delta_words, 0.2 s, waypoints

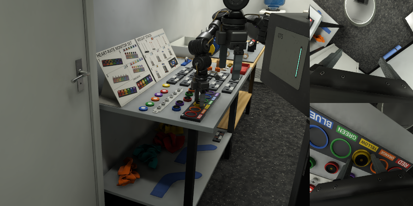R 236 621 1500, 0 100 0, 28 0 -96, 55. L 224 271 911, 0 100 0, 11 0 -99, 110. Base. Camera 656, 1 39 92, 100 -2 0

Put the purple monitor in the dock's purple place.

R left 3 up 21 away 1 tipaway 0 open 4 L right 0 B500500500
